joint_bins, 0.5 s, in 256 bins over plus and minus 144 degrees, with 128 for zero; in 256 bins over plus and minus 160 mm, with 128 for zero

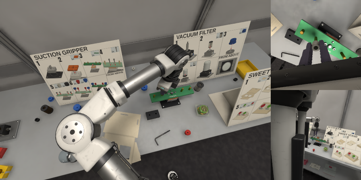R joints -17 99 82 110 79 94 66, 601 -286 135, 0 0 -100, 35 -94 0, 19. Torso joints 605. Base. Camera 445 -16 655, 41 -27 -87, -60 -80 -4

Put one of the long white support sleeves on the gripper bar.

128 127 130 128 130 127 128 1 128 128 128 128
